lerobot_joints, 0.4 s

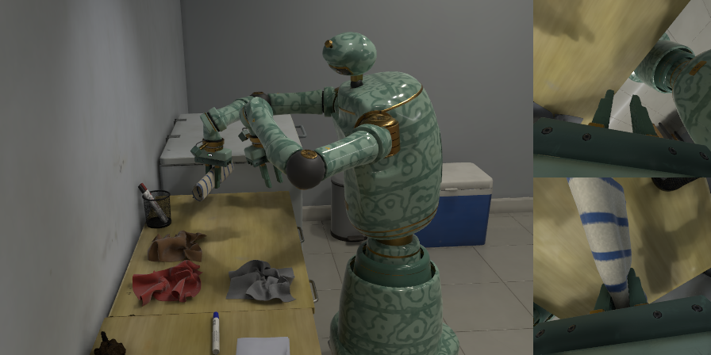R joints 104 11 -88 75 121 -112 35, 594 -34 851, 6 -4 -100, 91 -41 7, 17. L joints 100 48 -70 122 156 -130 59, 408 180 927, -22 -9 -97, -88 -41 24, 27. Torso joints 186. Base. Camera 491 1752 1482, -4 -94 -33, -100 5 -3
{"right_j1.pos": 104.4, "right_j2.pos": 10.9, "right_j3.pos": -88.3, "right_j4.pos": 75.2, "right_j5.pos": 120.6, "right_j6.pos": -111.8, "right_j7.pos": 34.9, "right_grip.pos": 15, "left_j1.pos": 100.2, "left_j2.pos": 48.2, "left_j3.pos": -69.6, "left_j4.pos": 121.8, "left_j5.pos": 156.4, "left_j6.pos": -130.3, "left_j7.pos": 59.3, "left_grip.pos": 24, "t1.pos": 185.9, "forward.pos": 0.0, "left.pos": 0.0, "turn_left.pos": 0.0}

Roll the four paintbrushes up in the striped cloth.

{"right_j1.pos": 100.7, "right_j2.pos": 13.7, "right_j3.pos": -89.6, "right_j4.pos": 84.3, "right_j5.pos": 101.0, "right_j6.pos": -106.2, "right_j7.pos": 28.5, "right_grip.pos": 12, "left_j1.pos": 99.8, "left_j2.pos": 50.2, "left_j3.pos": -69.6, "left_j4.pos": 129.7, "left_j5.pos": 152.0, "left_j6.pos": -132.2, "left_j7.pos": 49.9, "left_grip.pos": 22, "t1.pos": 187.7, "forward.pos": 0.0, "left.pos": 0.0, "turn_left.pos": 0.0}
